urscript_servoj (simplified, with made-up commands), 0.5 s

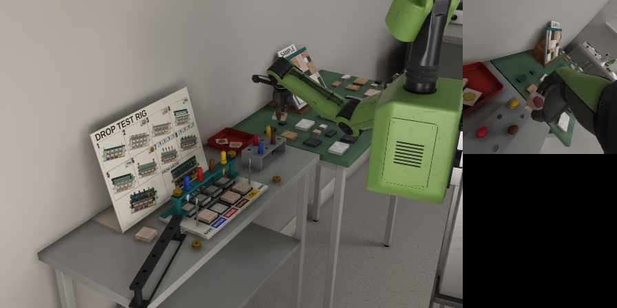R joints 36 41 73 -97 62, 534 -570 140, 0 0 -100, 12 -99 0, 39, tips 14 21 124, 23 75 126, 6 75 125, -10 43 56. Torso joints 767. Base. Camera -27 1205 972, 34 -81 -47, -92 -39 0
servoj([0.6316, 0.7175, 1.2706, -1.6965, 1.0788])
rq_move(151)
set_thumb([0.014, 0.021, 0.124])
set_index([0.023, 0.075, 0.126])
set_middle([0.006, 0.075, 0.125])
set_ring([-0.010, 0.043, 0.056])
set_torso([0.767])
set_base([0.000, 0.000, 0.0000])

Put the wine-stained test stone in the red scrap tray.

servoj([0.6257, 0.7224, 1.2832, -1.7047, 1.0816])
rq_move(190)
set_thumb([0.015, 0.038, 0.120])
set_index([0.023, 0.066, 0.124])
set_middle([0.006, 0.067, 0.123])
set_ring([-0.010, 0.042, 0.056])
set_base([0.117, 0.004, 0.0794])
